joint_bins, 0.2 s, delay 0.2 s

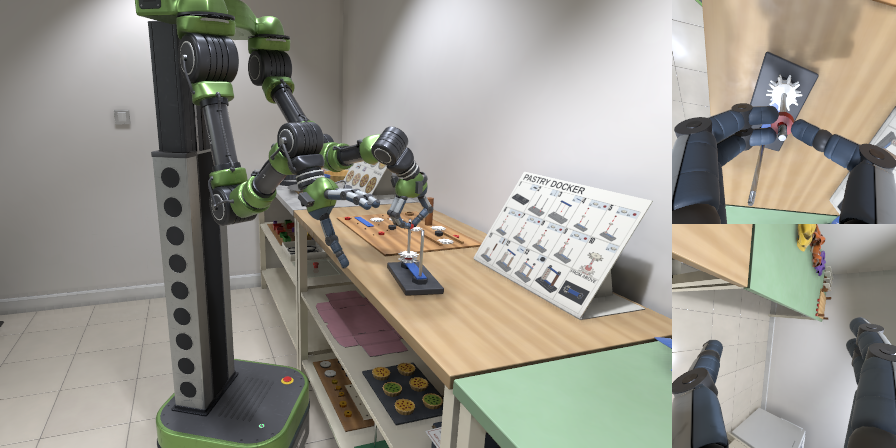R joints 35 9 121 0 -106 -1, 533 -537 227, 74 -50 -45, 37 -25 89, 126, tips 0 -75 146, 12 74 147, -12 74 147. L joints -41 42 62 -40 -93 -108, 611 -142 135, 1 0 -100, 80 61 1, 12, tips 0 15 128, 12 -14 130, -12 -14 130. Torso joints 676. Base. Camera 691 -1395 482, -22 94 -26, 97 23 1

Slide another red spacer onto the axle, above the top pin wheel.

128 128 128 128 128 128 255 128 128 128 128 128 128 128 128 128 128 128 115 128 138 135 17 128 128 128 128 128 128 128 128 128 128 128 128 128
